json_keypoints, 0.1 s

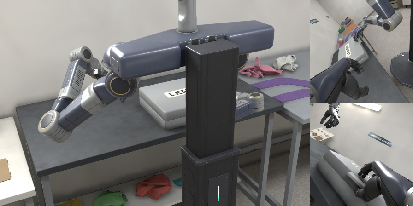R 320 -264 89, 63 32 -71, 63 32 71, 37, tips 15 21 124, 24 72 125, 7 73 125, -10 40 66, -21 39 59. L 367 148 192, 0 -1 -100, 1 100 -1, 45, tips 15 -17 124, 24 -77 126, 6 -77 125, -10 -41 66, -22 -39 59. Base. Camera -1056 629 924, 81 -38 -45, -44 -90 -3
{"right": {"points": [243.9, -301.8, 173.9, 302.2, -272.9, 69.1, 337.7, -254.7, 109.3], "thumb": [15.3, 21.0, 124.0], "index": [24.0, 72.3, 125.5], "middle": [6.5, 73.0, 125.4], "ring": [-9.9, 40.0, 66.3], "little": [-21.3, 39.4, 59.4]}, "left": {"points": [367.1, 148.9, 312.4, 367.4, 180.5, 192.2, 366.7, 115.5, 192.6], "thumb": [14.7, -16.9, 124.2], "index": [23.9, -76.8, 125.6], "middle": [6.3, -77.0, 125.4], "ring": [-10.3, -40.7, 65.5], "little": [-21.7, -38.9, 59.2]}, "base": [0.0, 0.0, 0.000]}

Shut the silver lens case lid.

{"right": {"points": [244.4, -302.0, 172.2, 302.8, -272.9, 67.7, 337.6, -255.1, 106.7], "thumb": [15.4, 21.4, 124.0], "index": [23.9, 71.7, 125.4], "middle": [6.5, 72.3, 125.5], "ring": [-9.8, 40.0, 66.6], "little": [-21.0, 39.4, 59.4]}, "left": {"points": [367.1, 148.5, 312.4, 367.4, 180.5, 192.2, 366.7, 115.1, 192.6], "thumb": [14.8, -16.6, 124.2], "index": [23.8, -76.0, 125.6], "middle": [6.3, -77.1, 125.4], "ring": [-10.3, -40.7, 65.7], "little": [-21.1, -39.1, 59.1]}, "base": [-0.1, 0.0, 0.000]}
